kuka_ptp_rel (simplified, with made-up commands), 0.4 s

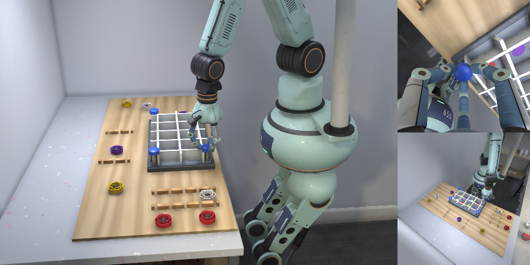R joints -26 19 131 -6 25 98, 310 161 84, 0 0 -100, 41 -91 0, 29, tips 0 -24 146, 19 11 146, -19 11 146. Torso joints 300. Base. Camera 453 1255 685, -9 -89 -45, -99 11 0

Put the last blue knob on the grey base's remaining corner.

PTP_REL {A1 0.00, A2 0.11, A3 0.06, A4 -0.05, A5 -0.18, A6 0.06}
GRIP(14.3)
SET_thumb({thumb_x 0.0, thumb_y -2.9, thumb_z 1.2})
SET_index({index_x 4.1, index_y 1.5, index_z 2.4})
SET_middle({middle_x -5.0, middle_y 1.6, middle_z 2.4})
